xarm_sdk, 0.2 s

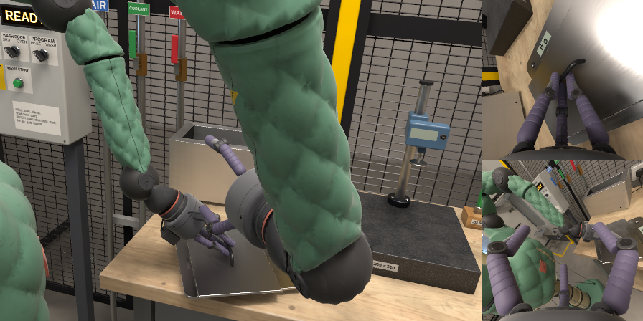R 407 -207 1243, 10 99 -7, 99 -10 -6, 102. L 548 6 956, 70 -23 -67, -58 -74 -35, 14. Camera 118 -694 1497, 50 78 -38, 85 -51 7
right.set_servo_cartesian([406.6, -207.3, 1242.9, -137.1, -84.5, 41.3])
right.set_gripper_position(850)
left.set_servo_cartesian([547.5, 6.2, 955.7, -152.6, -40.9, -56.6])
left.set_gripper_position(113)

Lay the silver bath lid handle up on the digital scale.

right.set_servo_cartesian([406.5, -207.2, 1242.9, -137.9, -84.6, 42.1])
left.set_servo_cartesian([547.6, 6.4, 955.7, -152.5, -40.9, -56.6])
left.set_gripper_position(0)
